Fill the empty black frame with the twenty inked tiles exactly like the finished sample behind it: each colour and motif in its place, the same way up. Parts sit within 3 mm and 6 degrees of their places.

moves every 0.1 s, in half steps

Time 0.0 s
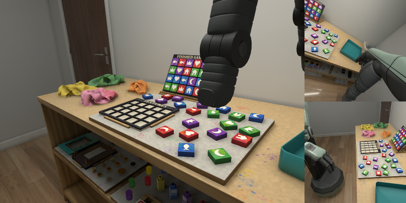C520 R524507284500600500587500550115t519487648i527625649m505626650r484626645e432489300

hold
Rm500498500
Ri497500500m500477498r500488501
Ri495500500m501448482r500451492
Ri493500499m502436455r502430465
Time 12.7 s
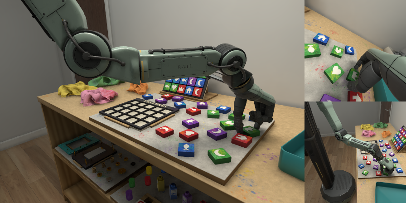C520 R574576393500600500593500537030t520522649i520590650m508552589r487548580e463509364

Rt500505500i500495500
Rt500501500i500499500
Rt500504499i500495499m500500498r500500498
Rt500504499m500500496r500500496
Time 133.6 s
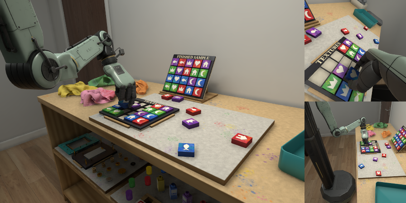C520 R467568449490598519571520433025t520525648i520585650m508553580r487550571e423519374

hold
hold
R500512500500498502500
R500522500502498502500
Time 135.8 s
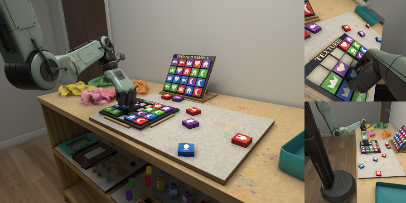C520 R467573449489597519572521434027t520523648i519587650m508553580r487550571e423519373

Rt500498500i500502500
Ri500502500m500500503r500499502
R500496500t500497500i500504500m500499506r500499505
R500490500m500500507r500499506
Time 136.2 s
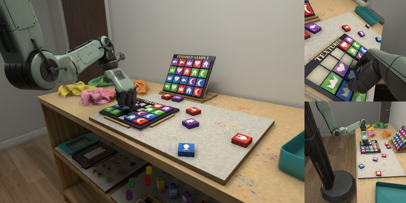C520 R467573449489597519572521434031t520521648i519591650m508552585r487548575e423519373

R502482502m500500505r500500505
R505474505500500498500m500500503r500500503
R519476516501502494500r500500502
R538486534504504489500
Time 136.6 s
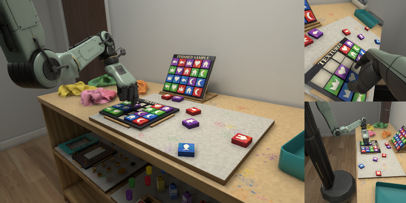C520 R470568452492598521572520433033t519520648i519592650m508552589r487548579e424518375

R558494553506506483500m500500501
R576498569509506477500
R584500579510508473500
R585500581510508473500
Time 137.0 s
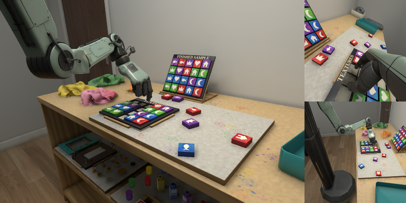C520 R487568468509596526571512431033t520520648i519592650m508552590r487548579e428515388

R584500579510508473500
R581500574510508473500
R574502568509506475500
R563504560508506479500
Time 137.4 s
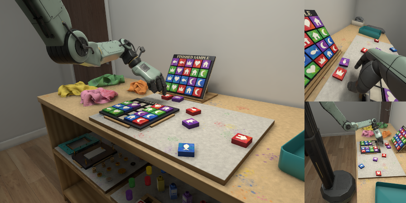C520 R505568484528591531569504427033t520520648i519592650m508552590r487548579e435507404

R555506552508506481500
R543506540507504485500
R529506526504502491500
R516504513
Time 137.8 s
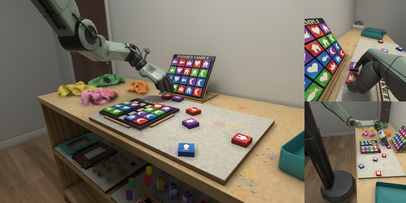C520 R514569492537587533567500426033t520520648i519592650m508552590r487548579e440499415

R505502503500500498500
hold
hold
R500502502
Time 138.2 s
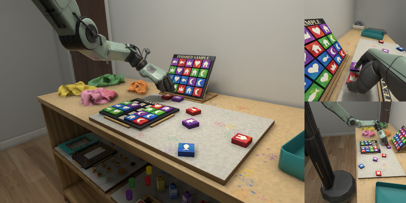C520 R514569492537587533567500426033t520520648i519592650m508552590r487548579e440498416

R497512504
R495524503
R497528504
R497524504
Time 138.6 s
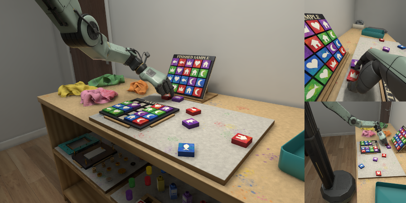C520 R513575493537587533567500426033t520520648i519592650m508552590r487548579e441496419

R498514500
R500506500
R500502500
R498500502
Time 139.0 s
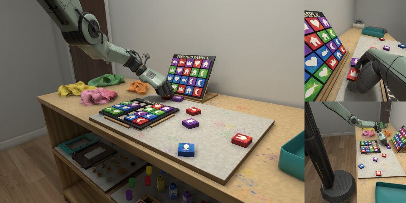C520 R513576493537587533567500426033t520520648i519592650m508552590r487548579e441495420

R495500505
R494500507
R493500507
R493500507
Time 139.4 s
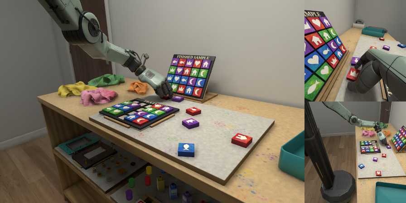C520 R512576494537587533567500426033t520520648i519592650m508552590r487548579e441494422

R494500507
R497498505
R500490500
R503484496
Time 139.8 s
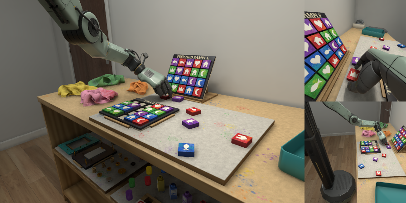C520 R511575495537587533567500426033t520520648i519592650m508552590r487548579e441494422

R505486495
R505488497
hold
hold
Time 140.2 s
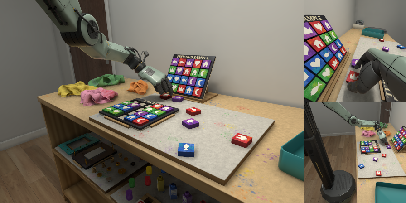C520 R512573494537587533567500426033t520520648i519592650m508552590r487548579e441495420

R500500500
hold
hold
R500508500
R500516500
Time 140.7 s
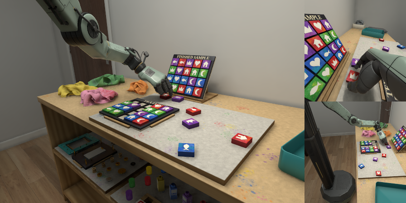C520 R512574494537587533567500426033t520520648i519592650m508552590r487548579e441495420

R500518500
R500516500t500501500i500499500
R500510500500502500500t500505500i500496500
hold
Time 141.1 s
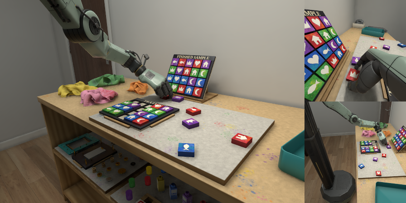C520 R512577495537587533566500425029t520523648i519590650m508552590r487548579e442492423

Ri500496500
Rt500503500i500496500
Rt500503500
Rt500502500m500500499
R500490500t500503500i501496500m500500497r500500497
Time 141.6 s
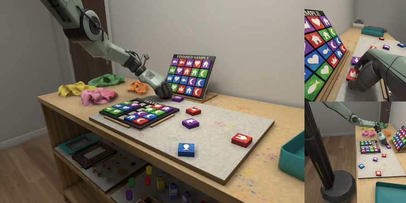C520 R512577495537587533566500425025t520525649i519587650m508552589r487548579e442492423

R500476500m500499496r500500496
R497464495500496500500t500505499i500495499m500500496
R494458491502492500500t500506499i500495499m500500496r500500497
R488472481502488500500i500495499m500500496r500500497
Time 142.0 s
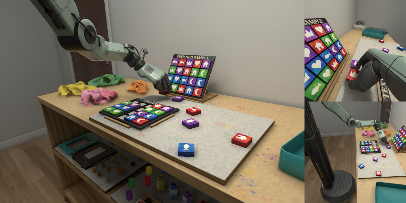C520 R511569493535587535569501428024t520526648i519586650m508552584r487548575e439499416

R483488472502482500500m500500497r500501497
R482496468502476500500m500501497
R482496468504476501500
R478498461504472501500r500501499
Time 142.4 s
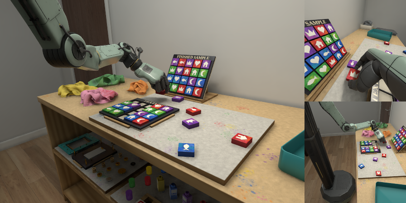C520 R506567487528586542581503441024t519526648i519586650m508553580r487549572e434509400

R471500453504466503500
R468500448505462503500
R468500448505462503500
R465502442504458503500
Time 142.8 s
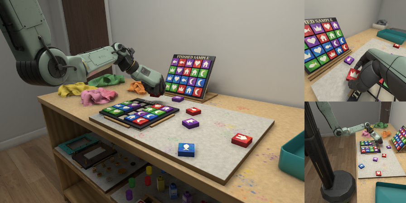C520 R499567476512586550594507467024t519526648i519586650m508553580r487550571e427518378

R462502439503452505500
R460502437505452507500
R461500441505454507500
R464500446503458505500
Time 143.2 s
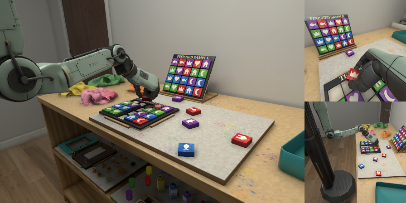C520 R489567462489584552599511502024t519526648i519586650m508553580r487550571e419520358

R467502450501460504500
R469502451501460504500
R469500451501460506500
R467502450501460506500
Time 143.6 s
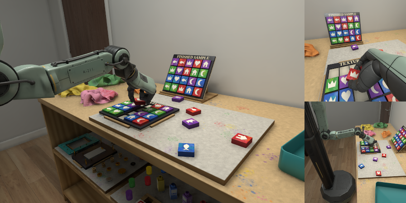C520 R481567451471583547594515531024t519526648i519586650m508553580r487550571e411520349

R465502450499460506500
R464502448499456506500
R460504445498452508500
R458506444498452508500
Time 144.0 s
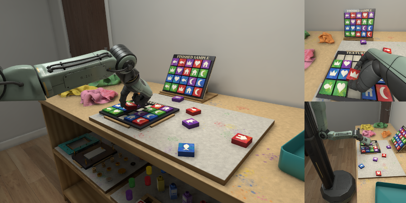C520 R472568439454582534577518561024t519526648i519586650m508553580r487550571e406519349

R468504457497462505500
R481504474497476504500
R492502488498488502500
hold
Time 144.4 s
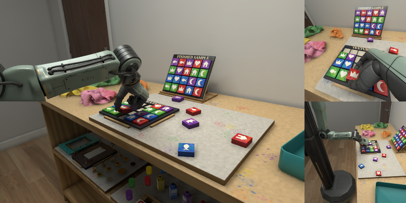C520 R468568433448581526567520572024t519526648i519586650m508553580r487550571e406519350

hold
R500502500500500502500
hold
R500502500
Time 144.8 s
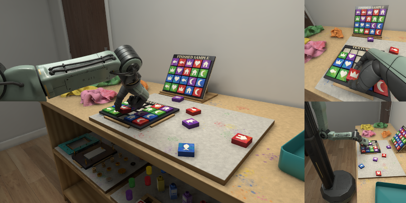C520 R468568433447581526567521572024t519526648i519586650m508553580r487550571e406519350

R500510500498500500500
R498520500498502500500
R498518500
R498512500
